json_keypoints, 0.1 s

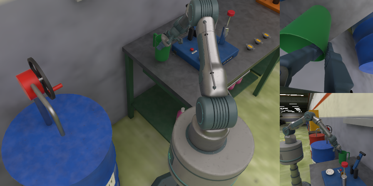R 262 -680 148, 46 -20 -87, 35 94 -3, 5. Camera 258 575 1242, 6 -62 -78, -99 -11 1
{"arm": {"points": [206.8, -656.6, 252.0, 257.2, -692.1, 148.3, 265.8, -668.9, 147.5]}}

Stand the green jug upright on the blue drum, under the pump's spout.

{"arm": {"points": [223.7, -618.9, 269.7, 277.6, -647.5, 165.9, 282.9, -628.2, 165.3]}}
